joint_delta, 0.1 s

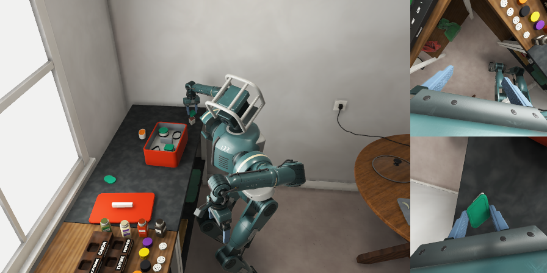R joints 87 131 -95 71 -86 84 30, -12 -744 95, -1 0 -100, 100 -1 -1, 47. L joints 6 128 4 91 129 -98 4, 345 468 368, 0 0 -100, 0 -100 0, 110. Torso joints 351. Base. Camera 687 1197 1351, -31 -75 -58, -92 39 -2

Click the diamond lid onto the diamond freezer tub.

R527476452453504468477490 L501499499500500500500500 B500500500
